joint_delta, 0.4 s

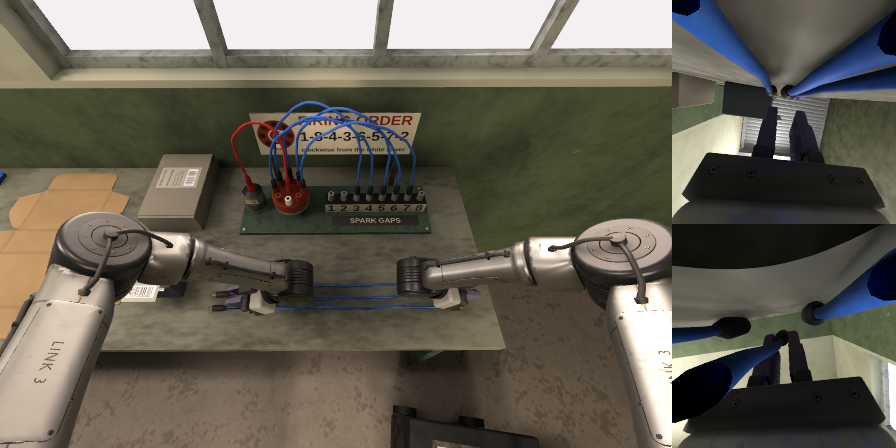R joints 82 26 -132 95 63 -106 -9, 459 -318 43, 1 -88 -48, 100 1 1, 14. L joints 80 17 -130 93 72 -110 -3, 443 234 47, -2 87 -49, -100 -3 0, 19. Torso joints 393. Base. Head 0 58. Camera 229 0 708, 53 0 -85, 0 -100 0

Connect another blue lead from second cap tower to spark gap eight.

R500500500500500500500486 L479491497470491511495500 B500500500
